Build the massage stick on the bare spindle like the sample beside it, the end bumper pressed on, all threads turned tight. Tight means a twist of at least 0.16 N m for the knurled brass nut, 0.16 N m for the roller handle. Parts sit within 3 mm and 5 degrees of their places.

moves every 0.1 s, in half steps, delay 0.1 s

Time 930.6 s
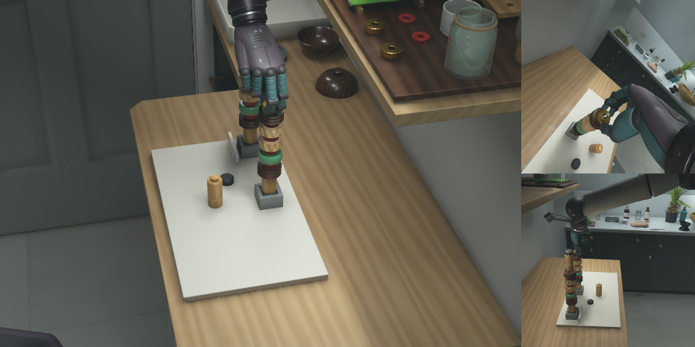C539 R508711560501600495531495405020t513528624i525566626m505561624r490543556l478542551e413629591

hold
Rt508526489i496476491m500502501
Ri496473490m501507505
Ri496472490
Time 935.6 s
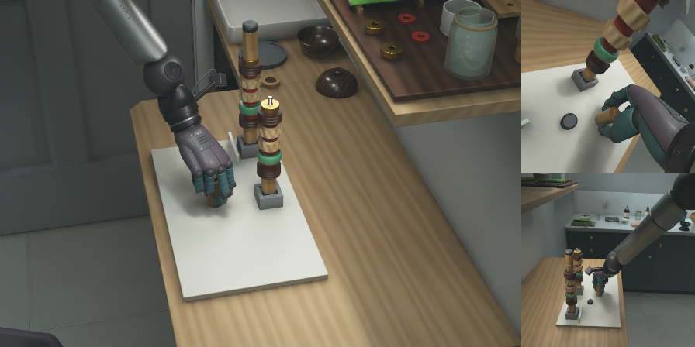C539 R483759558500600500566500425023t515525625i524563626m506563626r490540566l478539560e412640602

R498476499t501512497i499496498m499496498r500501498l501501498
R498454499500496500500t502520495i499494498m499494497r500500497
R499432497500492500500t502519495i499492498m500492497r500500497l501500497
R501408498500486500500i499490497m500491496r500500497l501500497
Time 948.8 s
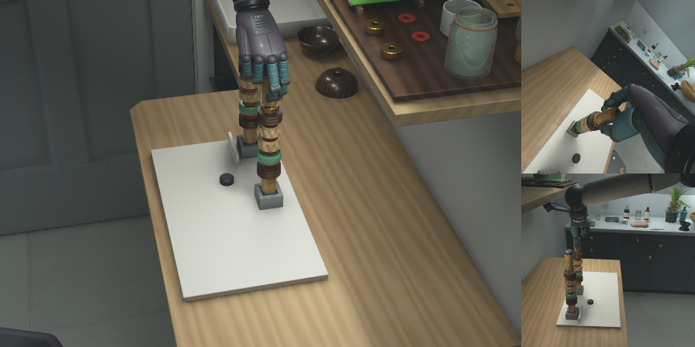C539 R508704560500600500530500404020t514528624i525562626m507564625r490543556l478542551e411628591

hold
R497496498500494500500t504519494i497490497m499491497
R498496496500482500500t501507498i499496499m500497499
R498496496500446500500t500499500i500501500m500501500
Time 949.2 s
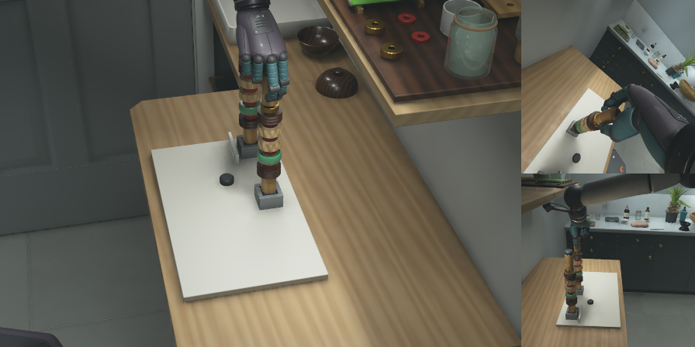C539 R508704560500600500531500405020t515528624i524563626m506564625r490543556l478542551e412628591

R499496497500408500500t499497500i501503500m501503500
R497498498500382500500t499496500i500505500m500505500
R497500498500372500500t500493500i500509500m500508500r500499502l500499501
R496500499501378498500t501495500i499507500m500505500r500498506l501498505
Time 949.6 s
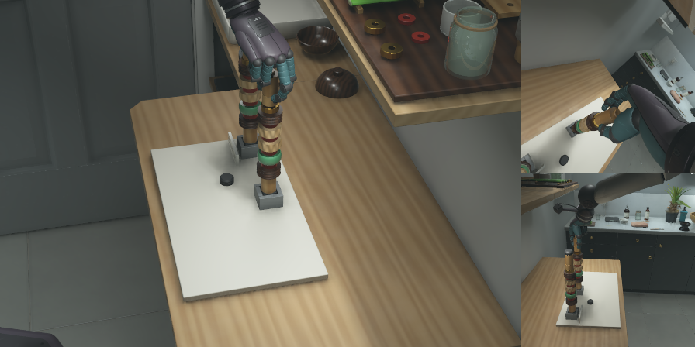C539 R508704560499600500578501438032t514523624i525569626m506570625r490543556l478542551e405615581

R497498501501388498500t501498500r500498504l500498504
R497496501501396498500r500497504l501499506
R497494501502402497500t500501500r500498504
R498494499502406497500i500499500l501500504
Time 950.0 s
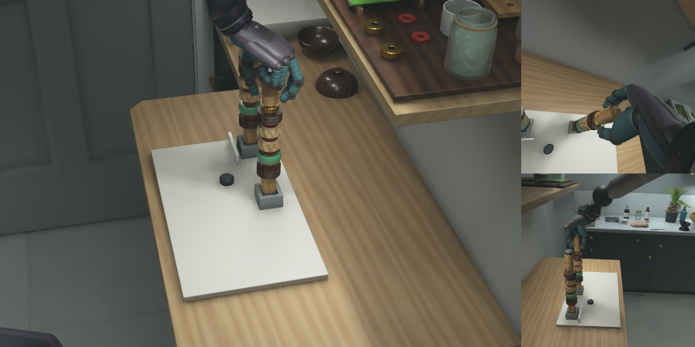C539 R508705560498600500600502494037t515521624i524573626m507572625r490539563l479539558e405607556

R498492499502404497500l500500502
R498494499501396498500r500501501
R499492497504386498500r500501501
R501492496504376498500r500501501
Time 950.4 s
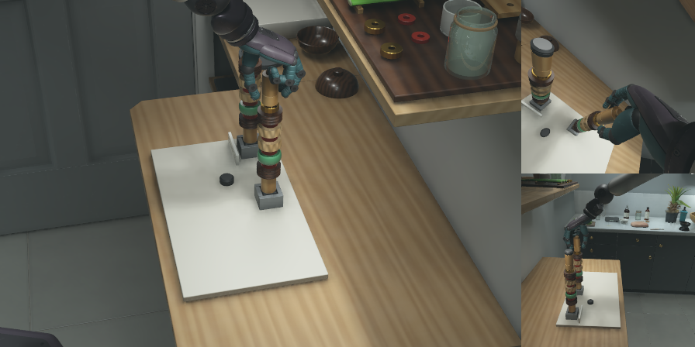C539 R508705561499600498591502542036t515521624i524572626m507572625r490540565l479539559e408609536

R501492496506368499500r500500501
R501494496506364499500
R499496494504370501500
R497498493504406501500
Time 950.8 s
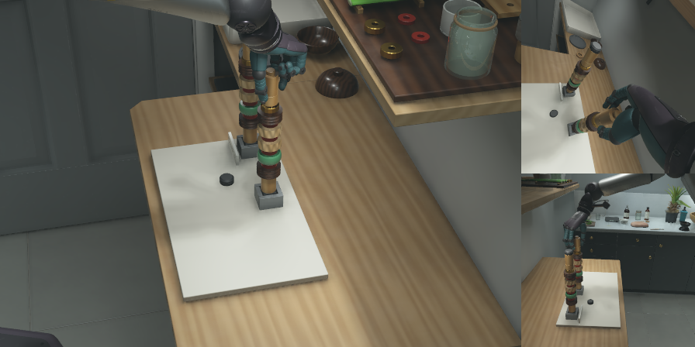C539 R509704561500600499530501595036t515521624i524572626m507572625r490540566l479539559e421628513

hold
R494500498502480501500
hold
hold
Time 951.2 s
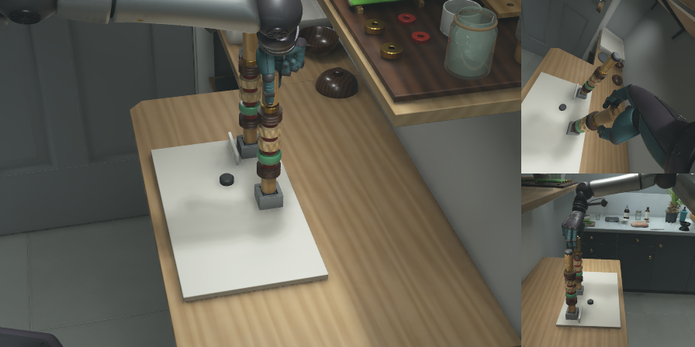C539 R508704560500600500508500600036t515521624i524572626m507572625r490540566l479539559e425634513

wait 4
R497498501
hold
hold
Rt500512500i500488500m500488500
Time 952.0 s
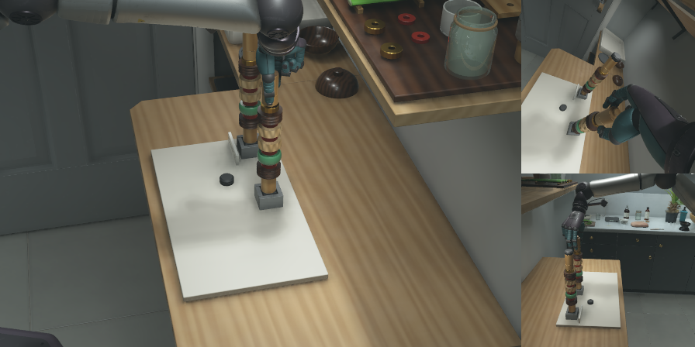C539 R508704560500600500508500600036t515521624i524572626m507572625r490540566l479539559e425634513

hold
Rt500510500i499492499m500493500
Rt501504499i499496499m499498499
Rt502513496i498492497m499495497r500501498l500500498
Rt502522492i498488496m499490495r500500497
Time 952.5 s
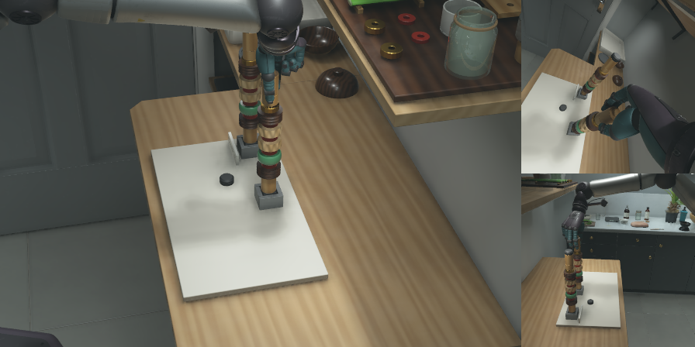C539 R508704560500600500508500600021t515527625i524564626m506564626r490540565l479540559e425634513

R498498499500522500500t503524492i498487496r500500497l501500497
R498498499500564500500t503524492i498486496m500489496r500500497
R497498498500604500500r500500497l501501498
R496498499500628500500r500500497l500500498
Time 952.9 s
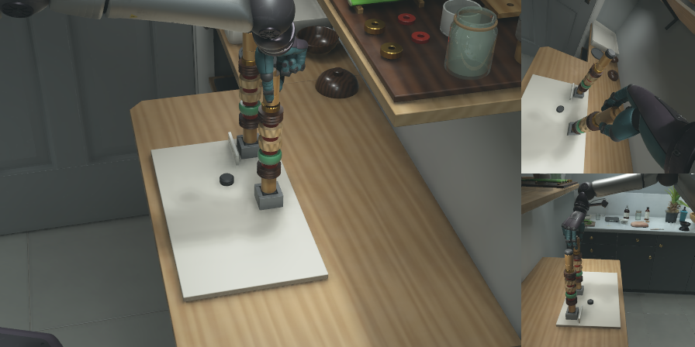C539 R509704560500600500527500596020t514528624i525563626m506563625r490540562l479540556e423631513

R496500499501632498500r500500497l500500498
R497500498499628497500
R497500498499620497500r500501498l500501498
R497498498499612497500
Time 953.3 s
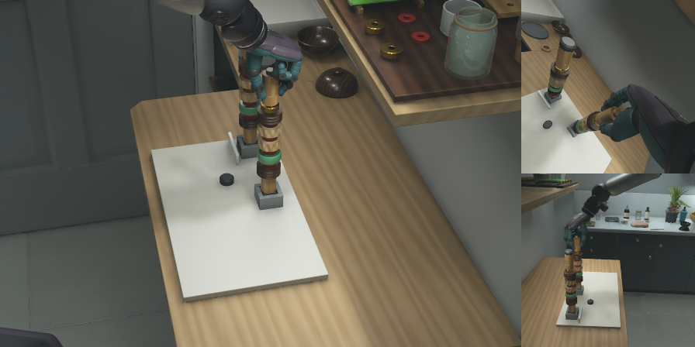C539 R508704560499600500588501547019t514528624i525562626m506563625r491540558l479540553e410611529

R498498499499602497500
R498498499499598497500r499501498l500501498
R498498499498596499500
R498498499498598499500
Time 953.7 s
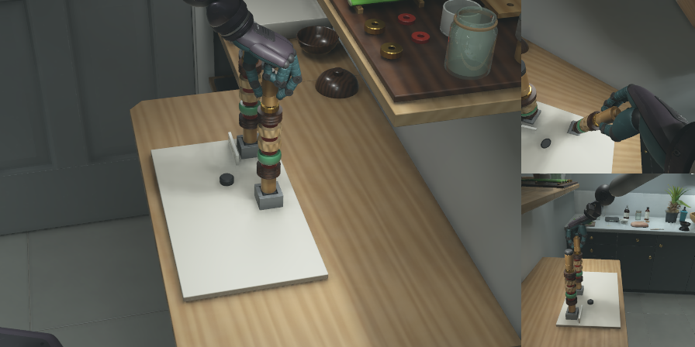C539 R508705560499600501600501492019t514528624i525562626m506563625r490541556l478542551e405607556

R498498499498604499500t505524492r500502499
R498496499498616499500
R498496499497628498500
R499496502496636499500
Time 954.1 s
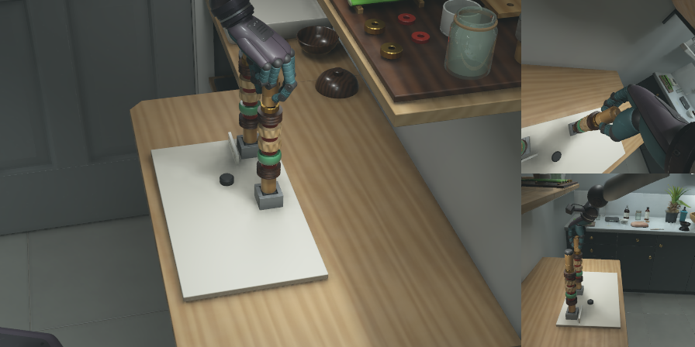C539 R508704560499600502581502442020t514528624i525562626m506563625r490543555l478542551e405612575

R498496503496622499500
R497496505497582501500
R495496504497542501500
hold
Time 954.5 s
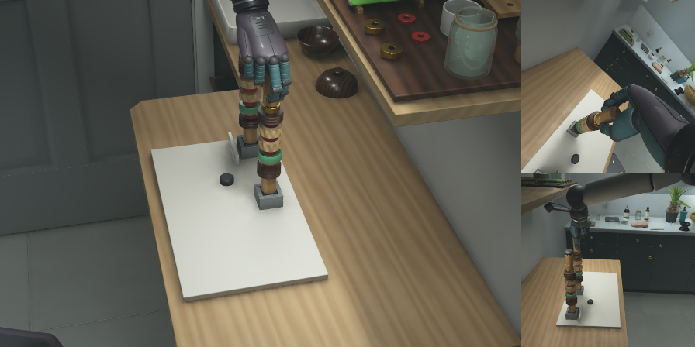C539 R509704560500600501533500406020t515528624i525563626m506563625r490543555l478542551e411626590

hold
hold
R498496499500494500500t503521493i497488496m500491496
R498496499500482500500t501509498i499495499m500496499
